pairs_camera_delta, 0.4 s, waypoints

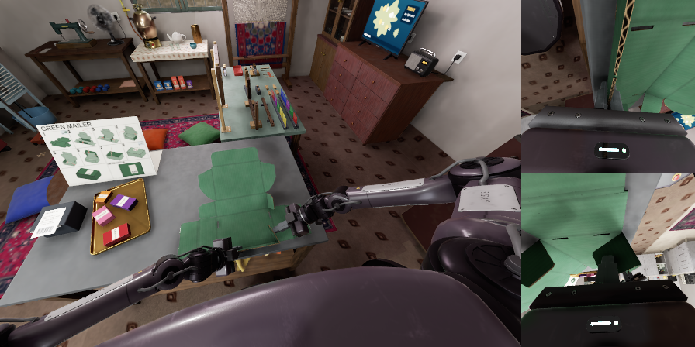R 63 224 692, -73 52 43, 18 77 -62, 0. L -83 296 669, 42 19 89, -18 -94 29, 3. Base. Head -15 52. Camera 1522, 1 -62 -78

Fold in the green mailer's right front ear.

R: position x=-32 y=+26 z=-11 rotation rx=+0.1 ry=+0.1 rz=+0.1 | L: position x=+0 y=+0 z=+1 rotation rx=-0.3 ry=+0.5 rz=-0.2 grip=-3 | base forward=+0 left=+0 turn_left=+0.0
